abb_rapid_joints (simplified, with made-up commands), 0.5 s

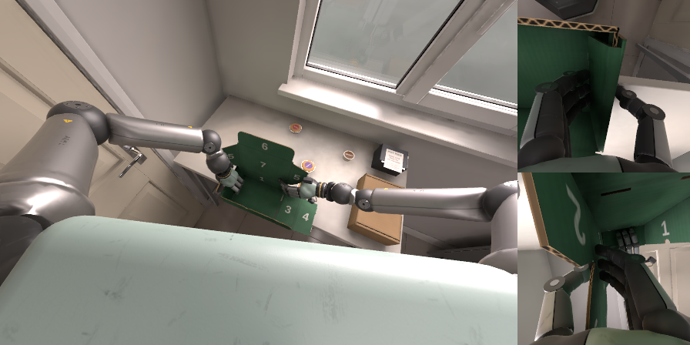R joints 63 50 -125 102 18 14 -32, 441 -57 86, 25 88 -39, -95 31 9, 0, tips 0 -18 142, 23 -4 144, 0 -3 143, -23 -3 143. L joints 74 39 -112 106 -57 -24 46, 433 171 29, 9 -4 -100, 29 96 -1, 33, tips 0 24 145, 23 -28 147, 0 -27 147, -23 -26 147. Torso joints 895. Base. Head 7 61. Camera 118 6 754, 48 6 -88, 12 -99 0
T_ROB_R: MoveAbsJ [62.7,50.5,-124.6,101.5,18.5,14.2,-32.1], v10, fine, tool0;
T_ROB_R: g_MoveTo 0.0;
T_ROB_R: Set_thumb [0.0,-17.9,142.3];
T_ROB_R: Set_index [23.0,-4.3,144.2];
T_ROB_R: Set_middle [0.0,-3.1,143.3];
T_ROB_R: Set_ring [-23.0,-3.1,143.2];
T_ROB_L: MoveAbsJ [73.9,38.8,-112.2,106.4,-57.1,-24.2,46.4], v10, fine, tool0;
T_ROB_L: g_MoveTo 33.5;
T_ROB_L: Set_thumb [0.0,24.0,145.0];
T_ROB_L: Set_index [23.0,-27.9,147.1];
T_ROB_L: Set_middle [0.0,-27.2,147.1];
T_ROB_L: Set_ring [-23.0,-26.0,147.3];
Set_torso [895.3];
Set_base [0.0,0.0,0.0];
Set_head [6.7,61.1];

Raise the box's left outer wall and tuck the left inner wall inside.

T_ROB_R: MoveAbsJ [62.2,50.0,-124.8,100.7,18.0,14.1,-31.6], v20, fine, tool0;
T_ROB_R: Set_thumb [0.0,5.3,131.0];
T_ROB_R: Set_index [23.0,-15.4,137.9];
T_ROB_R: Set_middle [0.0,-11.3,139.3];
T_ROB_R: Set_ring [-23.0,-12.3,138.3];
T_ROB_L: MoveAbsJ [74.1,38.8,-112.2,106.1,-57.7,-23.9,46.4], v10, fine, tool0;
T_ROB_L: g_MoveTo 25.0;
T_ROB_L: Set_thumb [0.0,14.9,144.8];
T_ROB_L: Set_index [23.0,-27.9,146.5];
T_ROB_L: Set_middle [0.0,-26.7,146.6];
T_ROB_L: Set_ring [-23.0,-26.7,146.5];
Set_base [-0.1,0.2,0.0];
